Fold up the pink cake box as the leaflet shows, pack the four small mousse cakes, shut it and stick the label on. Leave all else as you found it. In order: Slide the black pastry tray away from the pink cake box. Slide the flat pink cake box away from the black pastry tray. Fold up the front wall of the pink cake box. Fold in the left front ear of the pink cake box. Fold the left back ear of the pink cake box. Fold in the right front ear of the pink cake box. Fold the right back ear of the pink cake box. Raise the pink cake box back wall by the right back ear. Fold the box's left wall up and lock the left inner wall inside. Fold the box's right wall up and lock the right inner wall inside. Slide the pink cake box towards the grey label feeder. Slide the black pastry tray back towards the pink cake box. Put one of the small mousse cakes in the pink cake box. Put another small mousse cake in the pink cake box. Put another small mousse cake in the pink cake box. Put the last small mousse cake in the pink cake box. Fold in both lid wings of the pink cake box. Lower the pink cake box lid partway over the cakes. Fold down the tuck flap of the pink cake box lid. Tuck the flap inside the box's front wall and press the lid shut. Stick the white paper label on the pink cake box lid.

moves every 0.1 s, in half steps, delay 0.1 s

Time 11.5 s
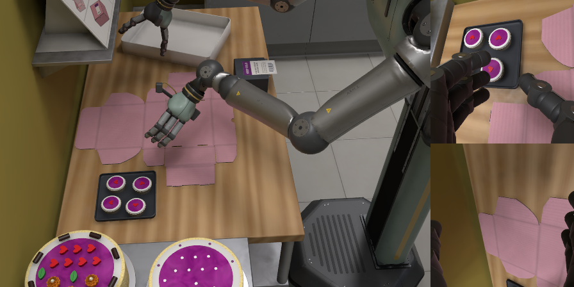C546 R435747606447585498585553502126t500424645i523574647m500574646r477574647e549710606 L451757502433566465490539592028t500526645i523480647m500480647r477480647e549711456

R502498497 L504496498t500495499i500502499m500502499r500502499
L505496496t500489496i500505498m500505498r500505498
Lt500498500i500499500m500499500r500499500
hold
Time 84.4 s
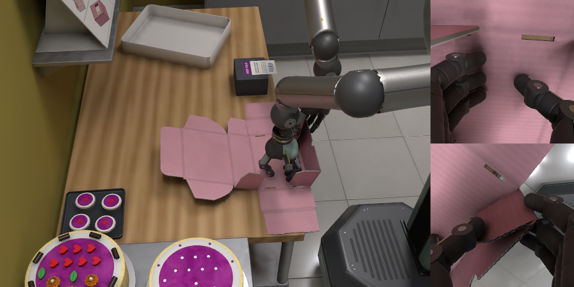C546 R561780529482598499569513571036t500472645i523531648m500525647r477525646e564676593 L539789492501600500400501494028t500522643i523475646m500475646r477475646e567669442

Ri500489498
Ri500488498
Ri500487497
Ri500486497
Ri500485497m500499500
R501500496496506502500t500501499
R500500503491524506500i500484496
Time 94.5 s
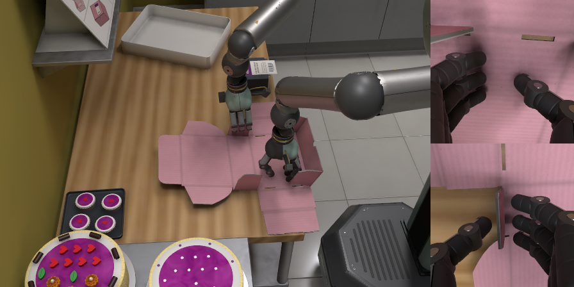C546 R513778534509600501509500400019t500480645i523517647m500517647r477518646e562674572 L539789492501600500400501494028t500522644i523475646m500475646r477476646e567670441

Rt500504500i500494500m500495500r500496500
Rt500504500i500494500m500495500r500496500
Rt500504500i500494500m500495500r500496500
Rt500504500i500494500m500495500r500496500
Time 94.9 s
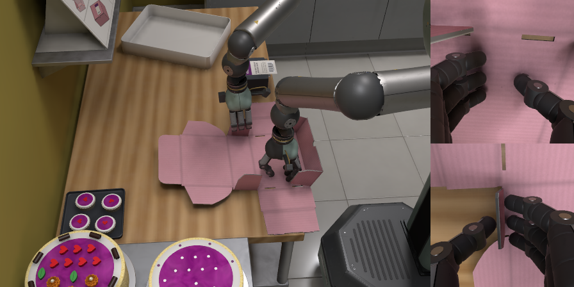C546 R513778534509600501509500400009t500485645i523511647m500512647r477513646e562674572 L539789492501600500400501494028t500522644i523475646m500475646r477476646e567670441

Rt500504500i500494500m500495500r500496500
Rt500504500m500495500r500495500
Rt500499500i500499499m500496500r500495500
Rt500499500r500495500
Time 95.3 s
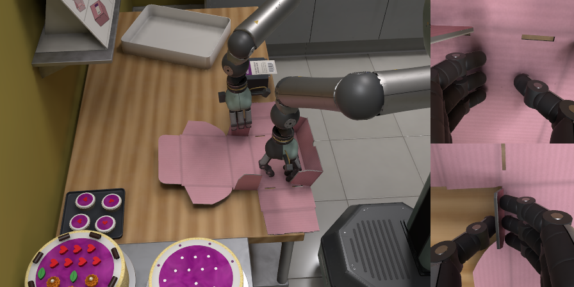C546 R513778534509600501509500400001t500488645i523506648m500506647r477508647e562674572 L539789492501600500400501494028t500522644i523475646m500475646r477476646e567670441

Rt500504499i500496499m500499499r500500499
Rt500509497i500494499m500498499r500499499
Rt500512495i500493498m500496498r500498498
Ri500493497m500495498
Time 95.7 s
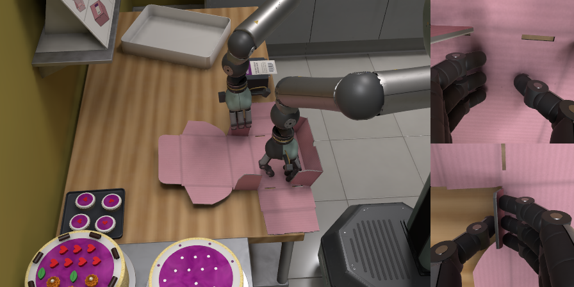C546 R513778535509600501509500400000t500488645i523505647m500506647r477506646e562674572 L539789492501600500400501494028t500522644i523475646m500475646r477476646e567670441

Ri500492496m500494497r500497498
Rr500497499
Rm500495498
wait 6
R509498501
R520494502
R529496504500500507500
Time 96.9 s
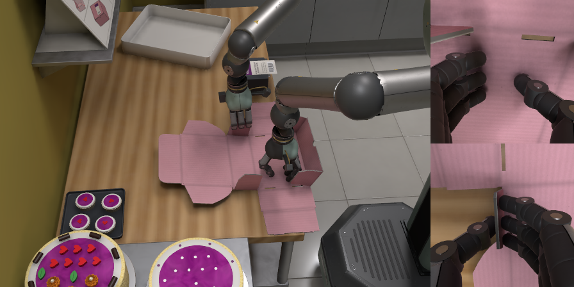C546 R514778534509600500509500400000t500489645i523505647m500505646r477505645e562674573 L539789492501600500400501494028t500522644i523475646m500475646r477476646e567670441

R533498502499502514500
R533500502499504519500
R534504500499506519500
R533510499499508514500
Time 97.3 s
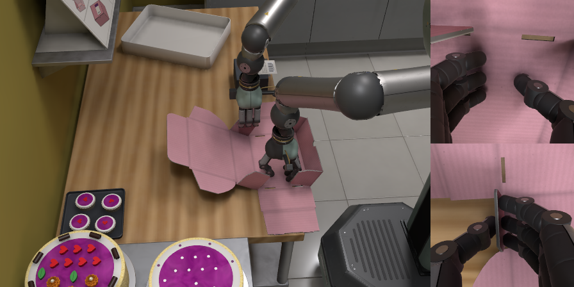C546 R520777535498600500507500400000t500489644i523505647m500505646r477506645e562672585 L539789492501600500400501494028t500522644i523475646m500475646r477476646e567670441

R533512499499510509500
R531516498499510504500
R530520497500510500500
R527522497500510497500
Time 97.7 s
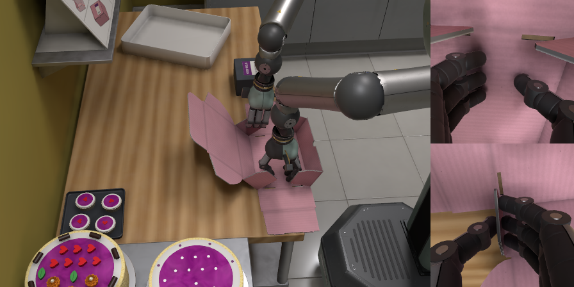C546 R526778534489599499501499400000t500489644i523505647m500505646r477506646e564672592 L539789492501600500400501494028t500522644i523475646m500475646r477476646e567670441

R526526499498510496500
R523528499498510499500
R521530498500510497500
R514524501500506497500t500508497i500491496
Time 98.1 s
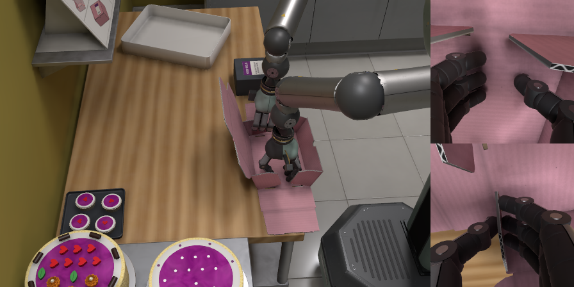C546 R530780534489599499494499400000t500490644i523505647m500506646r477507646e564675593 L539789492501600500400501494028t500522644i523475646m500475646r477476646e567670441

hold
hold
Rt500511496i500490495m500493497r500494498
Rt500517492i500486493m500490495r500491496
R504514501502500501500t500519491i500485493m500489495r500490496
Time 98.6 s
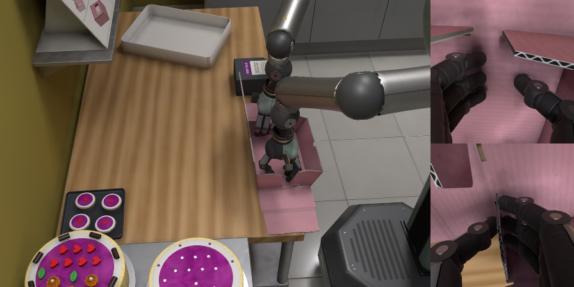C546 R532783533488599499491498400000t500490644i523505647m500505646r477506646e564677593 L539789492501600500400501494028t500522644i523475646m500476646r477476646e567670441

R504520501501500506500 L501520498
R504524501500500507500i500485492 L504498498
R503528502500500507500e502512501 L506472499499500504500
R503528502500500507500e502512501 L507448500500500507500
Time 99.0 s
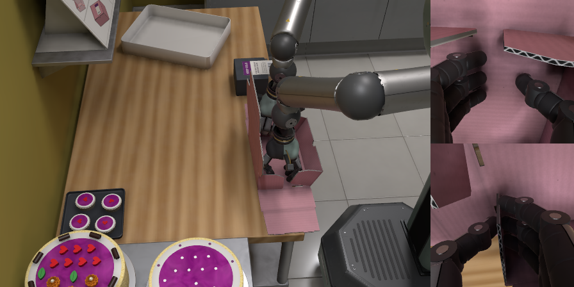C546 R533785533483599499491497400000t500490644i523505647m500505646r477505645e565678594 L540788492500600500400500494031t500524645i523475646m500475646r477476646e567670441

R506526505500500507500t500520490i500487494e502512501 L510436500500498507500t500502500r500499500
R505528504 L510436500499500504500
R505528504501500498500 L506436499499500504500
L506440499499500504500e508458489
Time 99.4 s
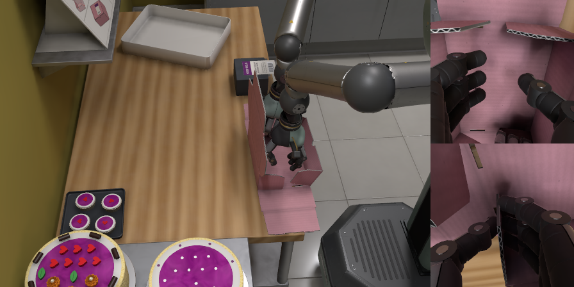C546 R533785533478598498491496401000t500490644i523504647m500505646r477506645e565678595 L541776492496600500400496494033t500526645i523475647m500475647r477475646e568661437

L506444499e509460491
L506466499499500502500e506474495
hold
L498500499500500500500
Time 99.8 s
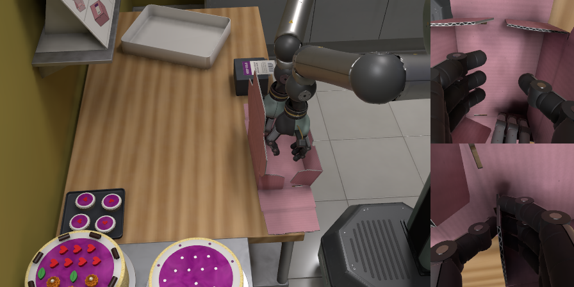C546 R533785533478598498490496401000t500491643i523504647m500505646r477506645e565678595 L543765492493600499400493494033t500527645i523475647m500475647r477475646e570653434

hold
L505500494503500500500t500502500i500498500m500498500r500499500
L526500457510500503500t500505500i500495500m500494500r500495500
L549498419521500505500t500508500i500491500m500491500r500492500
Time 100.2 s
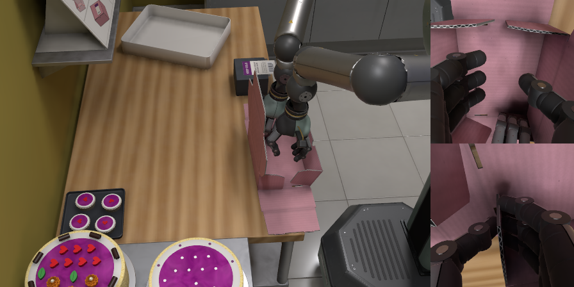C546 R533785533478598498490496401000t500491643i523504647m500505646r477506645e565678595 L544765491493600501400493494035t500528645i523474647m500474647r477474646e570653433

L561498399528498506500t500511500i500489500m500489500r500489500
L562498397530498507500t500512500i500489500m500489500r500489500e605516334
L560498403528500506500i500492500r500492500e625522348
L557500408528502506500r500495500e646536364
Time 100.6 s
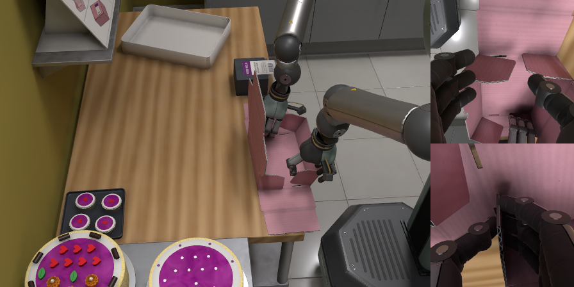C546 R533785533478598499490497401000t500490643i523504647m500505646r477506645e565678595 L556764470487597521401489491058t500539645i523462647m500462647r477462647e587655401

L553516413530504510500e659548383
L548534421533510512500e663568408
Re500518493 L539556429535518516500e649578438
L531574433538522520500e615570467
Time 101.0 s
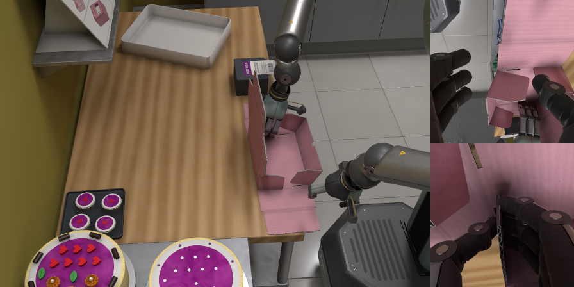C546 R533785533478598499490496401000t500491643i523504647m500505646r477506645e565678595 L567769452482588544402483494064t500542645i523460647m500460647r477459646e620665375

L521584436538524523500e568552488
L517588443535524523500e520546500
L512584459526520519500
L505576479515512513500
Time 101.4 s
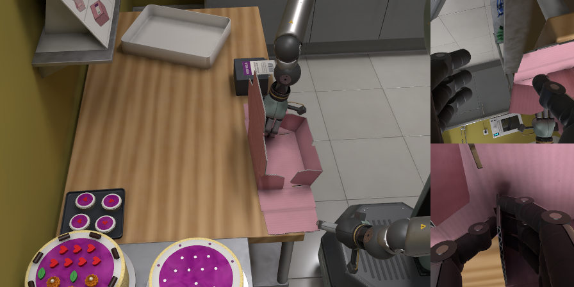C546 R533785533478598499490496401000t500491643i523504647m500505646r477506645e565678595 L572787439479570568405468504064t500542645i523460647m500460647r477459646e636678370

L498568499508506506500
L493556513
L487536525
L482516531
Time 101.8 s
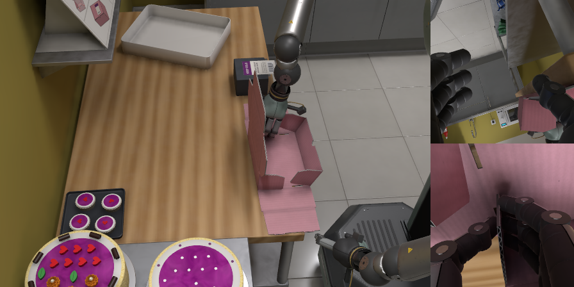C546 R533785533478598499490496401000t500491643i523504647m500505646r477506645e565678595 L571800439480565573407464506064t500542645i523460647m500460647r477459646e628686374

L482494531
L487478525
L493462517497498500500
L498450513
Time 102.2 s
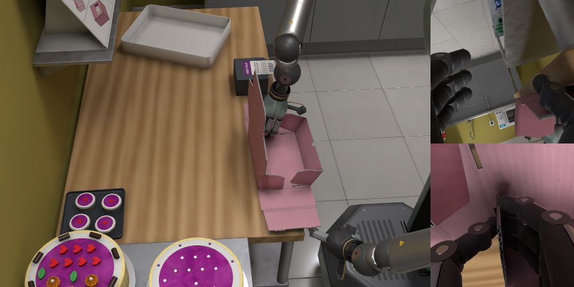C546 R533785533478598499490496401000t500491643i523504647m500505646r477506645e565678595 L568798444479565573407464506064t500542645i523460647m500460647r477459646e625688375

L500442517496496502500t500501500
L498440523493494503500
L497440532492490504500
L496442539488488506500
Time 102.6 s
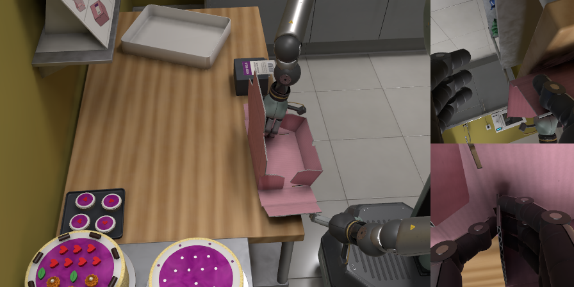C546 R533785533478598499490496401000t500491643i523505647m500505646r477506645e565678595 L568786448475568569407463503065t500542645i523460647m500460647r477459646e631682372

L498448543484486508500
L498452550483484510500t500501500
L496458556483484510500
L495464561482484511500
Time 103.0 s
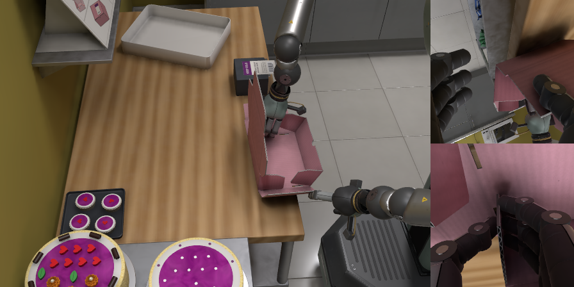C546 R533785533478598498490496401000t500491643i523505647m500505646r477506645e565678595 L567775458463573558410457497065t500543645i523460647m500460647r477459646e636679370

L495472565482486511500e451510514
L495478568483486513500e432514522
L494484570483488513500
L493490567483488513500
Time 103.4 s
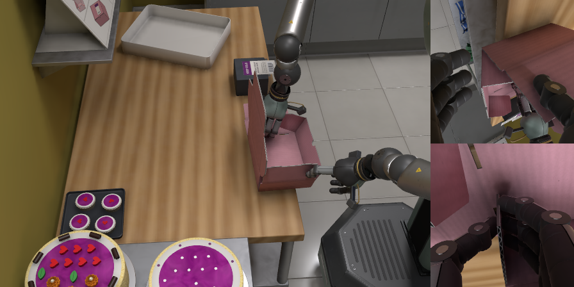C546 R533785533478598498490496401000t500491643i523505647m500505646r477506645e565678595 L566769471451576543415448494065t500543645i523460647m500460647r477459646e626681373

L494498563489492509500
L495504561496496505500
L494510555500500503500
L494514550e450520538
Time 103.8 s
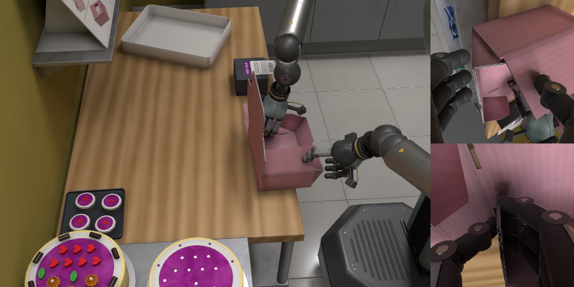C546 R533785533478598499490496401000t500491643i523504647m500505646r477506645e565678595 L565769484445575536418443492066t500543645i523460647m500460647r477459646e610687382

L482514531497500500500
L470510518494498498500t500499500
L463510510492494494500
L463512510487492491500
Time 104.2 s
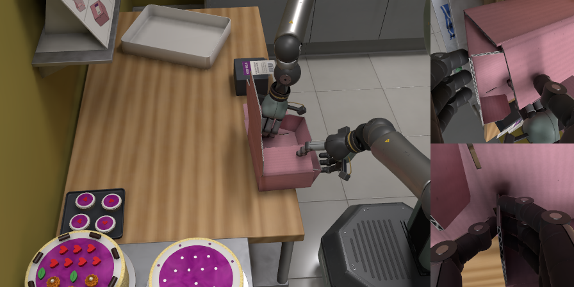C546 R533785533478598498490496401000t500491643i523505647m500505646r477506645e565678595 L561771490444576533418443492065t500543645i523458647m500460647r477459646e600690389

L472514512481490486500e407472584
L479516512477488481500e396458612
L480516510474484478500e403456627
L481522509470484476500i500502500
